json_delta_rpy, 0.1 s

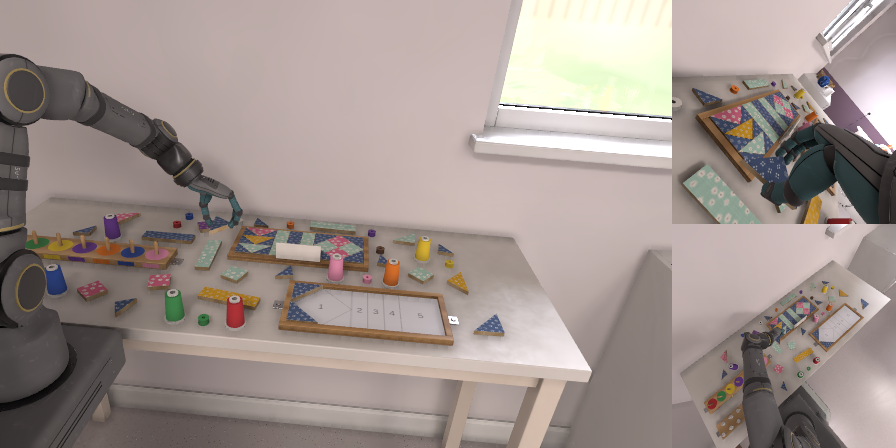R 448 -203 94, 1 -4 -100, 9 -99 4, 34, tips 12 15 105, 20 62 106, 5 61 105. Base. Camera -437 -468 567, 89 1 -46, 5 -100 7

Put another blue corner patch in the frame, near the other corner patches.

{"arm": {"position": {"x": -13.2, "y": -18.7, "z": 0.0}, "rotation": {"roll": 0.0, "pitch": 0.0, "yaw": -3.4}, "grip": 0.23}}
